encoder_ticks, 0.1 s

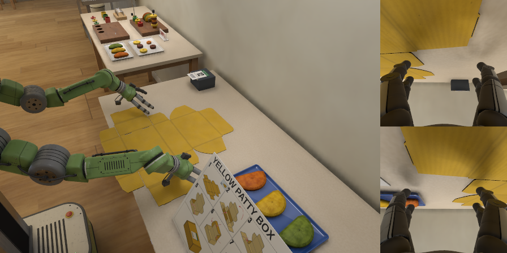R joints 20 19 29 47 44 -67 -110, 736 -341 844, 69 14 -71, -20 98 0, 126, tips 18 -73 147, 18 72 146, -18 71 147, -18 -73 146. L joints 1 3 36 62 23 -66 -80, 706 193 844, 70 -6 -71, 8 100 0, 126, tips 18 74 147, 18 -73 146, -18 -73 146, -18 72 146. Torso joints 693. Base. Camera 428 -913 1618, 33 69 -65, 90 -44 0
2279,2267,2374,2581,2553,1286,794,126,18,-73,147,18,72,146,-18,71,147,-18,-73,146,2064,2077,2456,2757,2313,1302,1142,126,18,74,147,18,-73,146,-18,-73,146,-18,72,146,693,0,0,2048

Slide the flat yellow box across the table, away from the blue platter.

2282,2284,2349,2563,2553,1315,769,119,18,-69,147,18,66,146,-18,66,147,-18,-67,146,2068,2085,2438,2744,2308,1330,1128,119,18,68,147,18,-67,146,-18,-67,146,-18,67,146,693,0,0,2048
